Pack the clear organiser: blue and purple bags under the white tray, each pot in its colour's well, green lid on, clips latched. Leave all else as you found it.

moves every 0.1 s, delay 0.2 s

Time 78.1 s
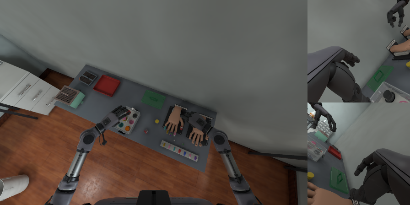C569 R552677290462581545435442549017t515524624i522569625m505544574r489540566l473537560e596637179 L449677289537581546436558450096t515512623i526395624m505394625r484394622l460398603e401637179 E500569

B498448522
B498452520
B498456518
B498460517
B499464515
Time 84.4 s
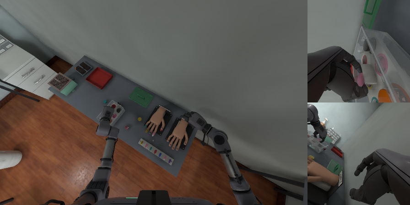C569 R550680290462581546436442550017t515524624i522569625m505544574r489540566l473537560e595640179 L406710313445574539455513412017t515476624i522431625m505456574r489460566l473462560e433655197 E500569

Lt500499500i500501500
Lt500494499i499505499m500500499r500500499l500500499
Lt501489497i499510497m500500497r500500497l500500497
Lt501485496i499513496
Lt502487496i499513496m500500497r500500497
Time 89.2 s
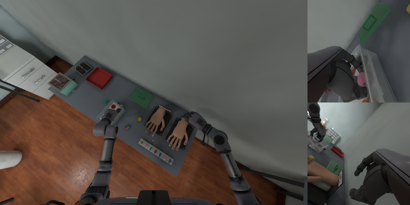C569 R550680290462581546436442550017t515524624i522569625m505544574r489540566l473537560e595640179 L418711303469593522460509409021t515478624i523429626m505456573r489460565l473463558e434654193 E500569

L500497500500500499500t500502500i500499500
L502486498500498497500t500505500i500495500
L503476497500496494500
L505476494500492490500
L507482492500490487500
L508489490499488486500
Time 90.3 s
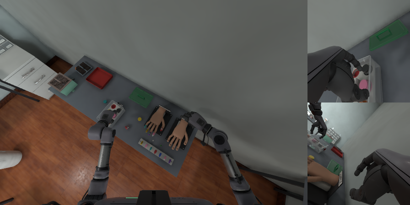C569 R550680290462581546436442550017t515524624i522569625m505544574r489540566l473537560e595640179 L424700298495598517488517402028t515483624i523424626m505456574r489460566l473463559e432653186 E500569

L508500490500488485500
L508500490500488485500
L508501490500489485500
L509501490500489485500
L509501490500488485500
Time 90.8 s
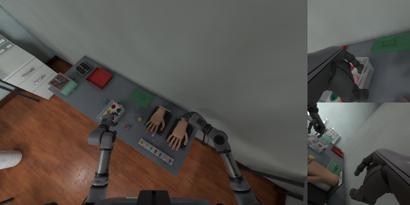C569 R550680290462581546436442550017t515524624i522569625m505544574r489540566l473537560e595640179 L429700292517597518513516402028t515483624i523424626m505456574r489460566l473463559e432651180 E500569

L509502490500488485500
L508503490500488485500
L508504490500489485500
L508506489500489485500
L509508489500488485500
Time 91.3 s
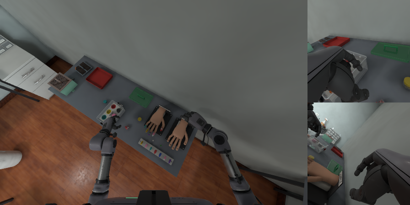C569 R550680290462581546436442550017t515524624i522569625m505544574r489540566l473537560e595640179 L434701288538589524537509408028t515483624i523424626m505456574r489460566l473463559e435649174 E500569

L509510489500488485500
L509513490500488486500
L509522490499489486500
L508529490500490487500
L505531493500493490500
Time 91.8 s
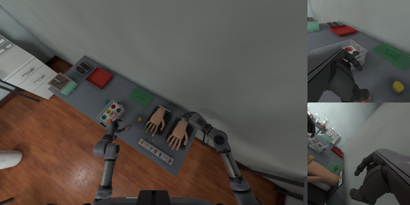C569 R550680290462581546436442550017t515524624i522569625m505544574r489540566l473537560e595640179 L439706282554577534556496417028t515483624i523424626m505456574r489460566l473463559e439647168 E500569

L502528497500496495500
L501517500
L501506500
hold
hold
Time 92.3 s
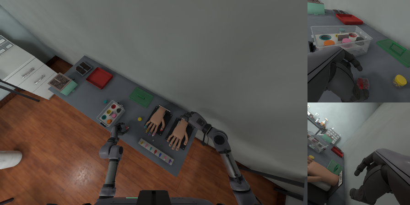C569 R550680290462581546436442550017t515524624i522569625m505544574r489540566l473537560e595640179 L441718280560570539562489423028t515483624i523424626m505456574r489460566l473463559e441648170 E500569

L500505500499500502500
L500510501498501504500
L500513501
L499512500
L499508499
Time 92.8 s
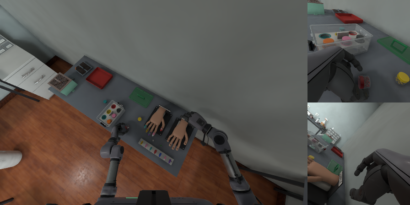C569 R550680290462581546436442550017t515524624i522569625m505544574r489540566l473537560e595640179 L441720280558572537562490422028t515483624i523424626m505456574r489460566l473463559e442648171 E500569

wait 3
Lt500497500i500502500
Lt500494500i499505500
Lt500494500i499506500
Lt500495500i499506500
Lt500496500i499506500
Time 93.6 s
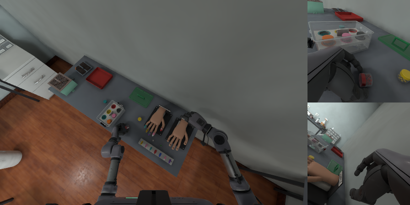C569 R550680290462581546436442550017t515524624i522569625m505544574r489540566l473537560e595640179 L441723280558573537562490422025t515480624i523426626m505456574r489460566l473463559e442649172 E500569

Lt500496500i499506500
Lt500496500i499506500
Lt500498499i500503499
Lt501493498i500508497m500500499r500500499l500500499
Lt501487497i499512496m500500497r500500497l500500497
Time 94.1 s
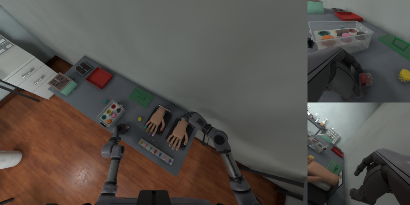C569 R550680290462581546436442550017t515524624i522569625m505544574r489540566l473537560e595640179 L441723280558573537562490422015t515475625i522433626m505456574r489460566l473463559e442649172 E500569

Lt502485497i499513496
Li499513496m500500497r500500497
Li499514496m500500497r500500497l500500498
Lm500500497l500500498
Lm500500497r500500497l500500498
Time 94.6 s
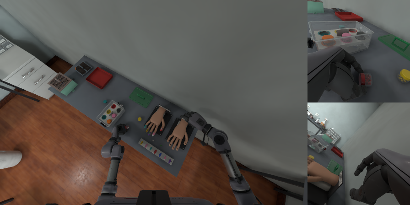C569 R550680290462581546436442550017t515524624i522569625m505544574r489540566l473537560e595640179 L441723280558573537562490422013t514474624i522435625m505456571r489460562l473463556e442649172 E500569

L500498500t503486496m500500497r500499497l500499498
L500486500
L500472500m500500497r500499497l500499498
L500464500
L500461500
L500461501500502501500m500499498r500499499l500499499
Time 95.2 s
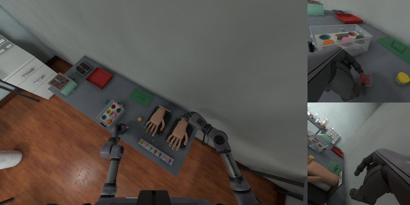C569 R550680290462581546436442550017t515524624i522569625m505544574r489540566l473537560e595640179 L441718280557573537562490422013t514473624i522435626m505456566r488459558l473462553e442648170 E500569

L499464504501505503500
L497474507502509507500
L496484510503513510500
L496493511503515511500
L496497511504516511500
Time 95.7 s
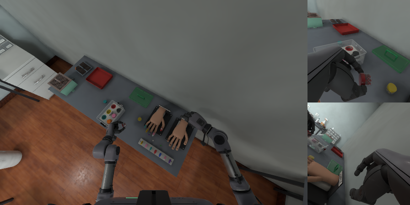C569 R550680290462581546436442550017t515524624i522569625m505544574r489540566l473537560e595640179 L441701281557575535559493420014t514473624i522435626m505455563r488458556l472461551e441646166 E500569

L496498512504516511500
L495499511504516512500
L495499511504515512500
L495500511504515512500
L495500512504515512500
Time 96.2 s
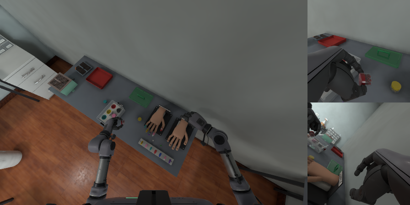C569 R550680290462581546436442550017t515524624i522569625m505544574r489540566l473537560e595640179 L438698287548584525533509406014t514473624i522435626m505455563r488458556l472461551e432648172 E500569

L494499512505515512500
L494499512506515512500
L494499511506514512500t504486497r500499500l500499499
L494499511506514512500
L493500512506514512500
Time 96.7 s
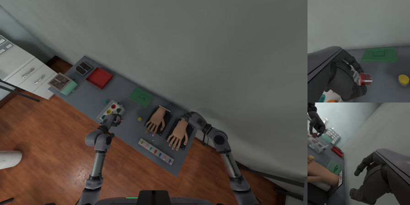C569 R550680290462581546436442550017t515524624i522569625m505544574r489540566l473537560e595640179 L435698293534591521503521402014t514473624i522435626m505455563r488458556l472461551e424649178 E500569

L493500512506514512500
L493499512507514512500
L493500512507514512500
L492500512507514513500
L492500512507513513500
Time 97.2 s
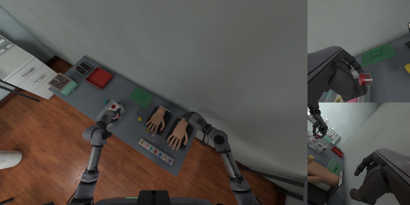C569 R550680290462581546436442550017t515524624i522569625m505544574r489540566l473537560e595640179 L431698299520595525474530408014t515474624i522435626m505455563r488457556l472460550e419650185 E500569

L492500513508513512500
L491501513508513512500
L491500513509513512500
L491500512509513512500
L491500513509513512500
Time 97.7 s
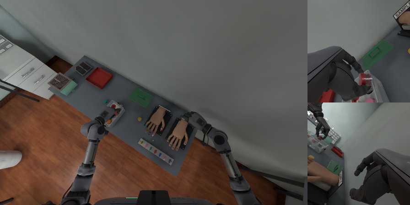C569 R550680290462581546436442550017t515524624i522569625m505544574r489540566l473537560e595640179 L426698306506594535446533422014t515474624i522435626m505455563r488457556l472460550e414650192 E500569

L490501514509512513500
L491501514510512513500
L491501513510512512500
L490501513510512512500
L490501514510511513500
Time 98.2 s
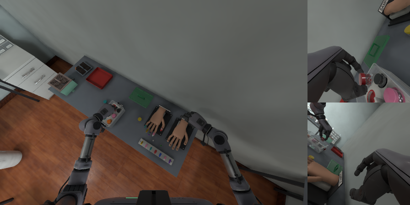C569 R550680290462581546436442550017t515524624i522569625m505544574r489540566l473537560e595640179 L422698312496588548426530440014t515474624i522435626m505455563r488457556l472460550e409649197 E500569

L490504514511511513500
L491508513510511512500
L490514512510510511500
L493520509507507508500
L496523505504504505500
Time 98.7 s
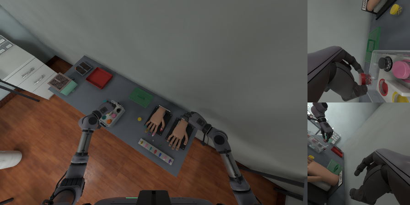C569 R550680290462581546436442550017t515524624i522569625m505544574r489540566l473537560e595640179 L417699320490575565410521462014t515474624i522435626m505455563r488457556l472460550e406648204 E500569

L499516502
L500506500500501501500
hold
hold
L500505499
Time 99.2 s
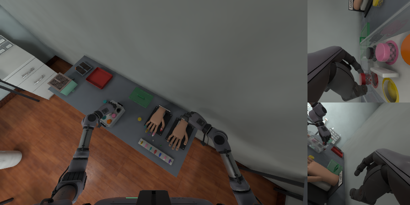C569 R550680290462581546436442550017t515524624i522569625m505544574r489540566l473537560e595640179 L414707324489568572405514472014t515474624i522435626m505455563r488457556l472460550e407648209 E500569

L500509498
L500510498
L500508499
L500505500
hold
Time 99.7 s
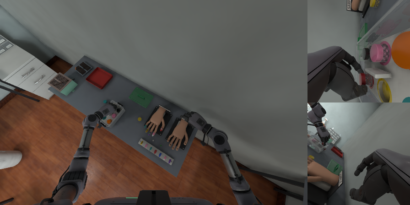C569 R550680290462581546436442550017t515524624i522569625m505544574r489540566l473537560e595640179 L414710323489568572405514472014t515474624i522435626m505455563r488457556l472460550e408648209 E500569

hold
L500500500
Lt502489498i499511497
Lt501496499i500504499
Lt500501500i500499500
hold
Lt500501500i500499500
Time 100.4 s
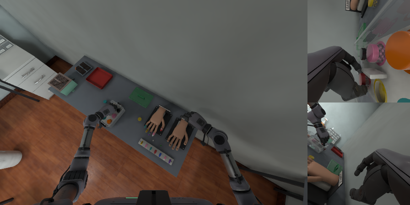C569 R550680290462581546436442550017t515524624i522569625m505544574r489540566l473537560e595640179 L414711323489568572405514472015t515474624i522434626m505455563r488457556l472460550e408649210 E500569

hold
Lt500503500i500497500
Lt500504500i500496500
Lt500503500m500500501
Lt500501500m500501505r500502504l500501504
Lm500500506r500501505
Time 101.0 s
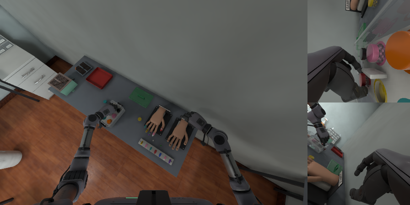C569 R550680290462581546436442550017t515524624i522569625m505544574r489540566l473537560e595640179 L414711323489568572405514472020t515478624i522431626m505455563r488457556l472460550e408649210 E500569

Lm500500506r500501505l500501504
Lm500500506r500501505l500501504
Lm500501505r500501505l500501504
Lr500501504l500501504
hold
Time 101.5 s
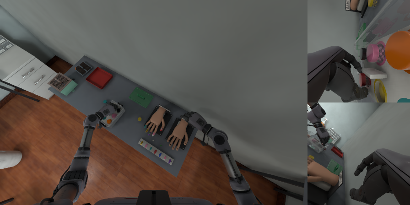C569 R550680290462581546436442550017t515524624i522569625m505544574r489540566l473537560e595640179 L414711323489568572405514472022t515479624i523429626m505456570r488458562l473461555e408649210 E500569

Lm500500501r500501501
L500497500t500501500i500499500
L503485498500501500500t500504500i500495500
L508474496500504500500
L518474491499510500500
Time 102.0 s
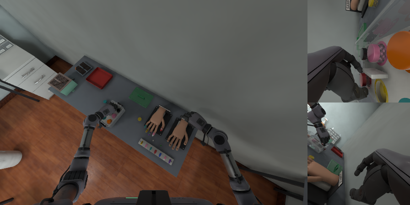C569 R550680290462581546436442550017t515524624i522569625m505544574r489540566l473537560e595640179 L414711323489568572405514472021t515479624i523429626m505457574r489460566l473462559e408649210 E500569

L528480487499516500500
L535489484499519500500
L537496483498520500500
L536500484498520500500
L537500484498520500500
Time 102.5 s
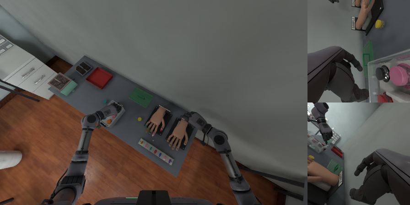C569 R550680290462581546436442550017t515524624i522569625m505544574r489540566l473537560e595640179 L425700318503569572401513491027t515483624i523424626m505457574r489460566l473462559e406648205 E500569

L536500484498520500500
L537500484498520500500
L536500484498520501500
L536500485498520501500
L537501484498520500500
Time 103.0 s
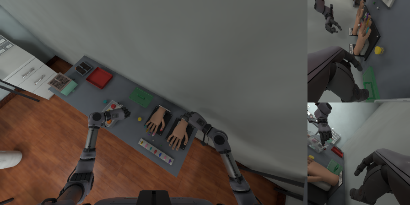C569 R550680290462581546436442550017t515524624i522569625m505544574r489540566l473537560e595640179 L447700308528572564405512528028t515483624i523424626m505457574r489460566l473462559e414651208 E500569

L537505485498520500500
L535516486498518500500
L530528488498516500500
L520533491499511500500
L509529496
